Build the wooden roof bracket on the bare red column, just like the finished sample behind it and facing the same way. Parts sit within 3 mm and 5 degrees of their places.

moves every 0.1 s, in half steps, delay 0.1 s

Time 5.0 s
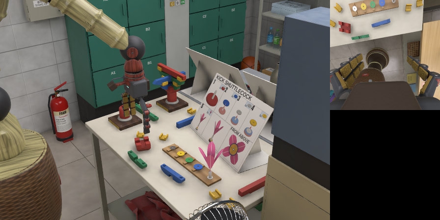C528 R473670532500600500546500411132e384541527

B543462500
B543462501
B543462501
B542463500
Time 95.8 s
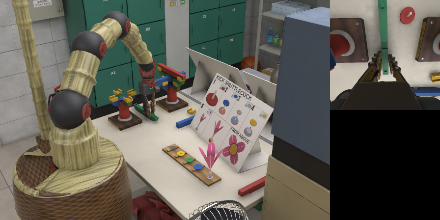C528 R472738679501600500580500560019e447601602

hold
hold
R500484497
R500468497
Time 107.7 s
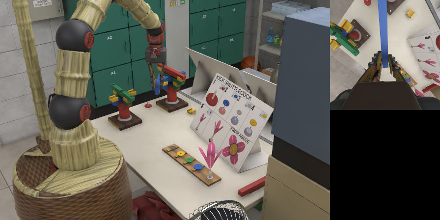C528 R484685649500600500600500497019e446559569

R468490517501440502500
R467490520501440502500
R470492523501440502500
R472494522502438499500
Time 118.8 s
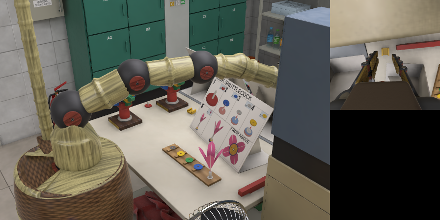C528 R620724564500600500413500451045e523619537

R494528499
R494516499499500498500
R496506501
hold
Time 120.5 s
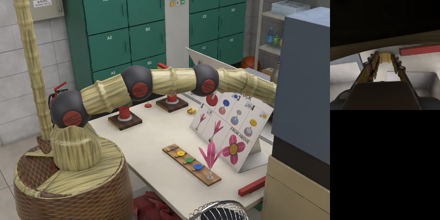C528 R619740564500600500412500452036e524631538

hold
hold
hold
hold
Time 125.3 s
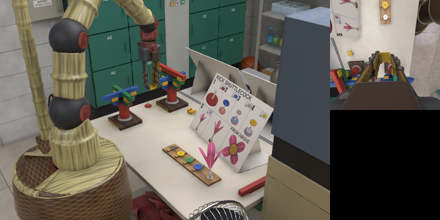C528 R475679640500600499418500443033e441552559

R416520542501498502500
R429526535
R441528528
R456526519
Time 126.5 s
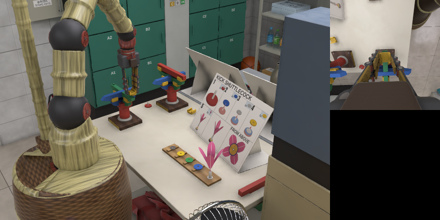C528 R453691652500600500418500442033e433558571

hold
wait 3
R498498497
R499502498
R499506498
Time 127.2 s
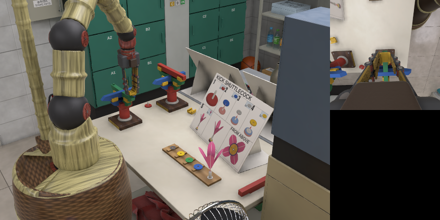C528 R453691652500600500418500442033e433558571

R500506497
R500504497
R499502496
R498504497
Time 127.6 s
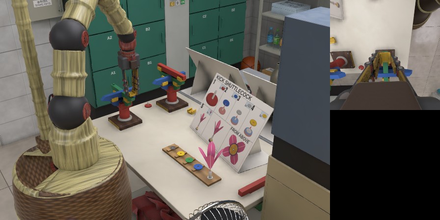C528 R453693653500600500418500442033e433559572

R498504497
R499504498
hold
hold
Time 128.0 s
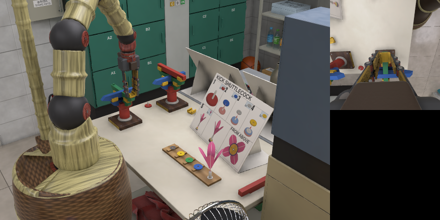C528 R453695653500600500418500442033e433560572

hold
R499498496500502500513
hold
hold
hold
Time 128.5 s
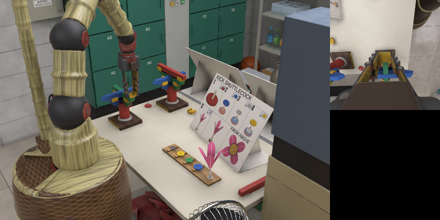C528 R453695653500600500418500443033e433560572

hold
hold
R500488497
R499478496
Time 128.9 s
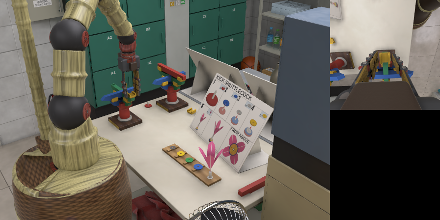C528 R453695653500600500418500443046e433560572

R500466497
R499456498
R504450499500498500528
R513450500500494500500
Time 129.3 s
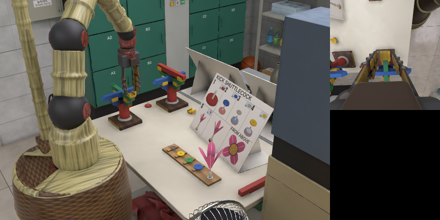C528 R453689652500600500418500443046e433557570

R525462503500488500500
R538480506501482502500
R550502509501472502500
R560520512503462500500
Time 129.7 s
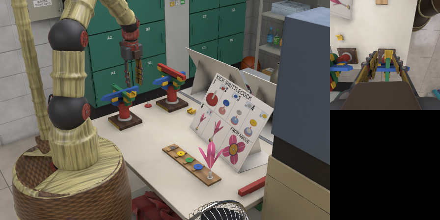C528 R458682654500600500423500436048e435555568

R565534513504452502500
R568540513504446502500
R570542512506442501500
R570544512506440501500
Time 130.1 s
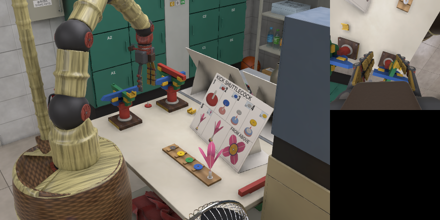C528 R472689657497600502449500414074e443562573

R569544510507440499500
R567546511507440499500
R568544513507440499500
R569544515507442499500
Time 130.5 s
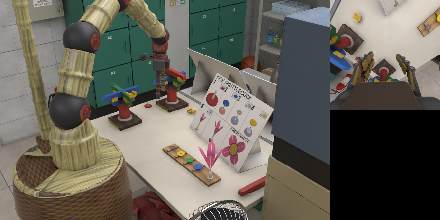C528 R488700660495600504493504400074e453571579

R568544516509442498500
R566546517509440495500
R568544523509444495500
R566544530509450498500
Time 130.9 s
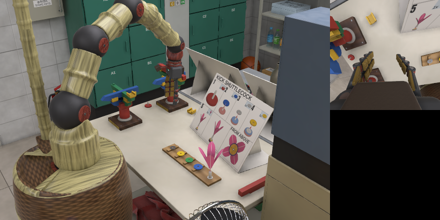C528 R503710664493600506537508408074e463582584

R567544537506456498500
R566544543506464498500
R561540546506476498500
R554536547503486498500
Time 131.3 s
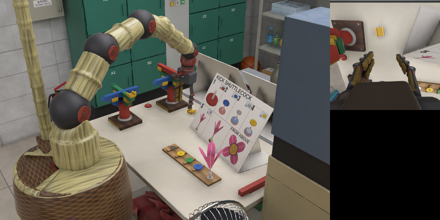C528 R518721673491599507566511426074e473600591

R544530544503494498500
R533522536
R522514526
R514506515
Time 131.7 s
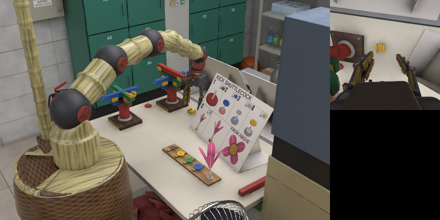C528 R529729683491599508571512430074e479619596

R506502505
R501496502
R499496498
R499496498
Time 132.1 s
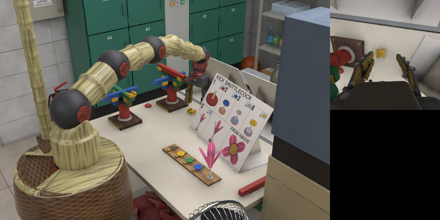C528 R531730685491599508571512430074e480625598

hold
hold
hold
R496516498
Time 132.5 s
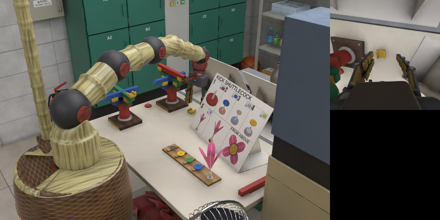C528 R531730686491599508571512430074e480625598

R493534501500500500490
R491542502
R494528502
R496512498
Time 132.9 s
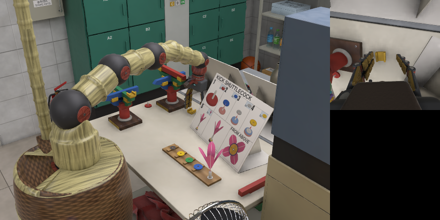C528 R530738687491599508571512430073e480631599

R496500495
R496494495
R496494495500500500461
hold
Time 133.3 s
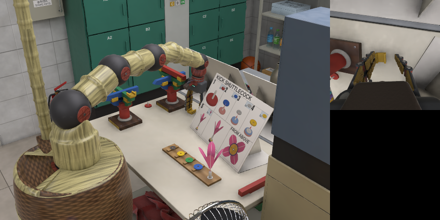C528 R530739687491599508571512430063e480633599

hold
hold
hold
hold
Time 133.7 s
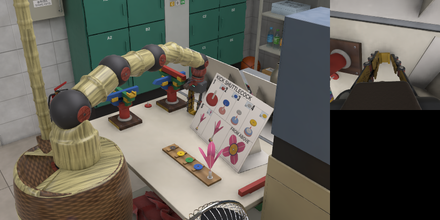C528 R530739687491599508571512430035e480633599

hold
hold
hold
hold
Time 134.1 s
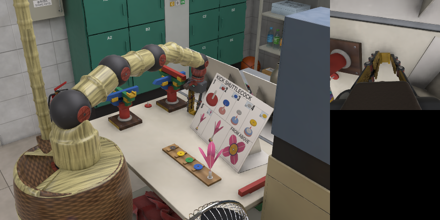C528 R530739687491599508571512430033e480633599

hold
hold
R497486492
R496476488
R488462479
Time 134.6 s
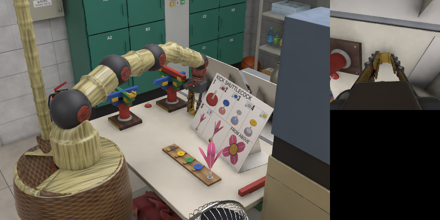C528 R530739687491599508571512430033e480632599

R478452469
R465440458
R456432450500498500500
R446428446500494500500
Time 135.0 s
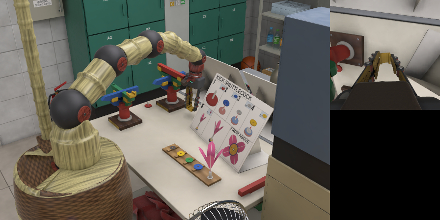C528 R526730681492599509570512430033e477615596

R437426445498492501500
R432424451496486501500
R429420461496476501500
R428418472497468500500
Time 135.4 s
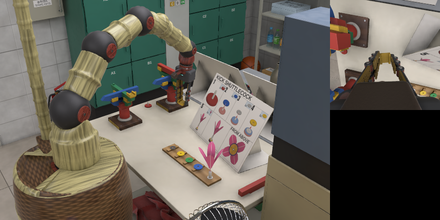C528 R513714670492599509575512435033e469591588

R425416482497462500500
R421418490497458500500
R417422501497454500500
R413430509497452500500
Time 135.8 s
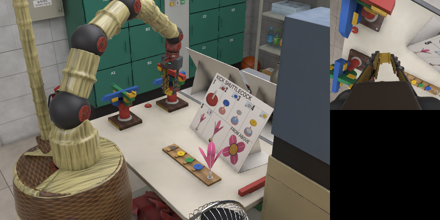C528 R497697666492599506590510457033e458576582

R408440515497452500500
R403452522497452500500
R400460527498452501500
R398470531500452503500
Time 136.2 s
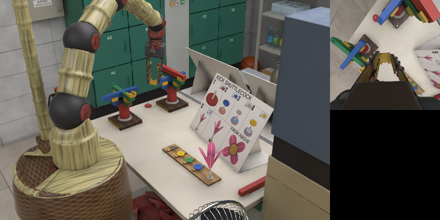C528 R477685670492600501599508492033e447569581

R397480534500452503500
R397490537500454503500
R398498541501456502500
R402504540501460502500
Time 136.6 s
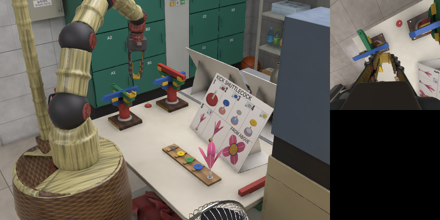C528 R455681678491600497596509527033e437570586

R407510537500464503500
R420516531500472503500
R436522525501480502500
R452522517501488502500
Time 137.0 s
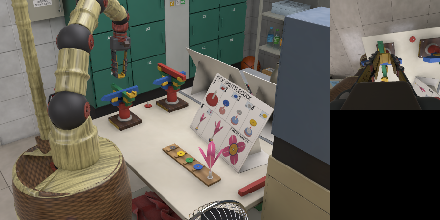C528 R435684687492599493585510552033e428576593

R467520510501494502500
R482516503
R493512501
R498506497
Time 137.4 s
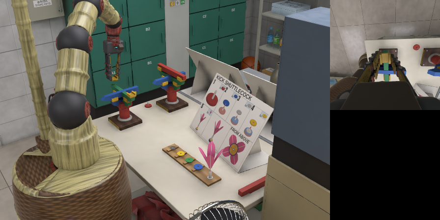C528 R427689690492599493582511557033e425580597

hold
hold
hold
hold
hold
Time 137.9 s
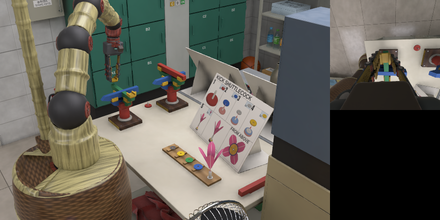C528 R427690690491599493582511557033e425581597

hold
R499498496505500496500
R499498496507500492500
R496496495509500485500
R496496495511500484500
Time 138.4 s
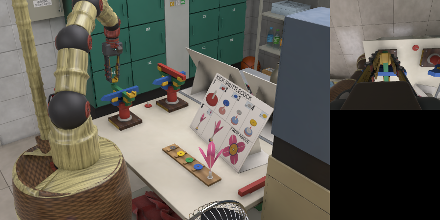C528 R427691690495600497582506557033e424579596

R495498494509500485500
R496496495509500488500
hold
hold
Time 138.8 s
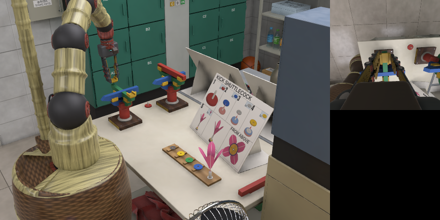C528 R426691690505600503582494557033e420576592

hold
R499498498
R498502497
R496504495
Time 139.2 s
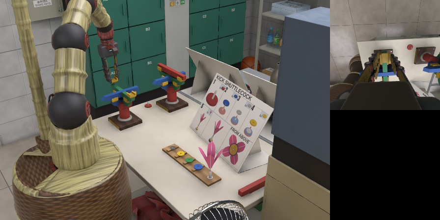C528 R426691690505600503582494557033e420576592

R499506496
R499504496
R500504497
R500504497
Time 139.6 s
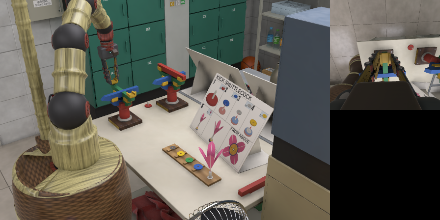C528 R426693690505600503582494557033e420576593

R499504496
R499504496
hold
hold
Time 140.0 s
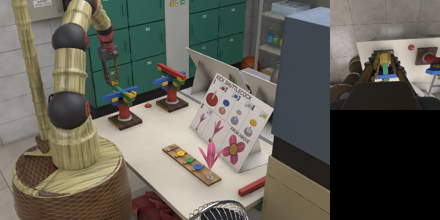C528 R426695690505600503582494557033e420577593

hold
R499498498500502500513
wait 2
R499496496
hold
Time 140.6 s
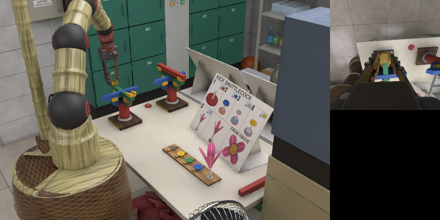C528 R426695690505600503583494556034e420577594

hold
hold
hold
R499488498
R499476498
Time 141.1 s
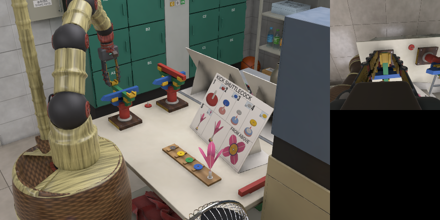C528 R426695690505600503583494556046e420577594

R499462496
R502454493
R509446488502500499495
R519442483
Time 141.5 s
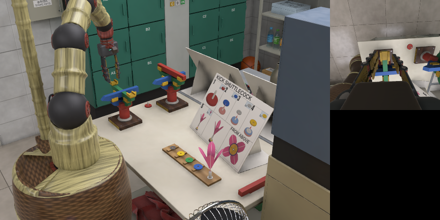C528 R427688690505600503583494556046e420574591

R535450473500502500500
R549464465500506500500
R563482454500510500500
R574494445502512499500
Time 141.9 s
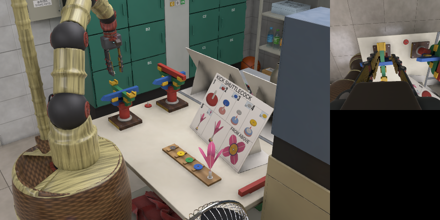C528 R434679685505600504584493554041e423567585

R582504439502514499500
R587510436502518499500
R587516436502522496500
R588518437502524496500
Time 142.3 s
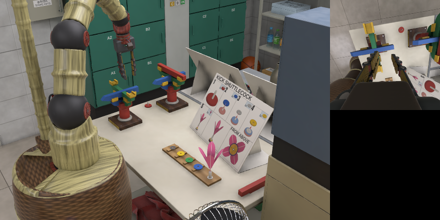C528 R452680672506600505589492545041e431562577

R588518437503526498500
R588518437505526496500
R587520436505526496500
R585520434503526498500
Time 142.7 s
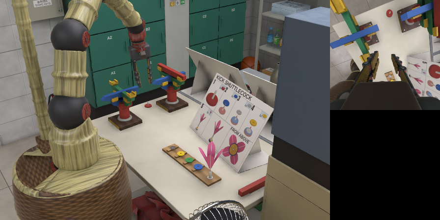C528 R471685659509599506596490527041e438559570

R584520432503526498500
R583518434505524496500
R583518431505524496500
R582518429506526498500
